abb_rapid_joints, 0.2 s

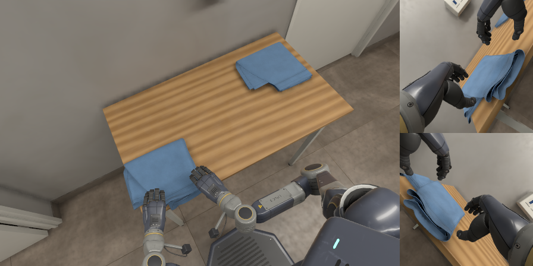R joints 37 32 -114 112 -39 -77 67, 422 20 900, 57 1 -82, 78 30 54, 58, tips 15 10 125, 21 83 125, 4 83 125, -12 84 122, -28 86 109. L joints 66 -22 -34 120 49 -67 -82, 435 189 899, 56 -7 -83, -69 51 -51, 58, tips 15 -10 124, 21 -84 126, 4 -84 125, -12 -84 122, -28 -86 109. Torso joints 588. Base. Camera 182 91 1794, 42 -18 -89, -51 -86 -7
T_ROB_R: MoveAbsJ [37.1,32.1,-114.4,112.3,-39.1,-76.8,67.5], vmax, fine, tool0;
T_ROB_R: g_MoveTo 58.0;
T_ROB_R: Set_thumb [14.8,10.4,124.6];
T_ROB_R: Set_index [20.8,83.4,125.4];
T_ROB_R: Set_middle [3.9,83.3,125.4];
T_ROB_R: Set_ring [-12.3,84.4,121.7];
T_ROB_R: Set_little [-27.8,86.2,109.1];
T_ROB_L: MoveAbsJ [66.1,-22.2,-33.6,120.4,49.4,-66.9,-81.6], vmax, fine, tool0;
T_ROB_L: g_MoveTo 58.2;
T_ROB_L: Set_thumb [14.8,-10.4,124.5];
T_ROB_L: Set_index [20.7,-83.6,125.6];
T_ROB_L: Set_middle [4.0,-83.6,125.4];
T_ROB_L: Set_ring [-12.4,-84.4,122.0];
T_ROB_L: Set_little [-27.9,-86.3,109.1];
Set_torso [588.1];
Set_base [0.0,0.0,0.0];

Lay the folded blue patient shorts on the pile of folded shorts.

T_ROB_R: MoveAbsJ [31.9,32.9,-100.6,110.6,-27.6,-74.3,60.7], vmax, fine, tool0;
T_ROB_R: Set_thumb [14.9,10.1,124.6];
T_ROB_R: Set_index [20.9,83.0,125.7];
T_ROB_R: Set_middle [3.9,83.4,124.9];
T_ROB_R: Set_ring [-12.3,84.2,121.7];
T_ROB_R: Set_little [-27.8,86.3,109.1];
T_ROB_L: MoveAbsJ [66.1,-10.2,-44.1,118.0,39.8,-64.6,-61.4], vmax, fine, tool0;
T_ROB_L: g_MoveTo 59.0;
T_ROB_L: Set_thumb [14.9,-9.8,124.5];
T_ROB_L: Set_index [20.7,-84.3,125.6];
T_ROB_L: Set_middle [4.1,-83.4,125.4];
T_ROB_L: Set_ring [-12.5,-85.1,122.0];
T_ROB_L: Set_little [-28.0,-85.7,109.1];
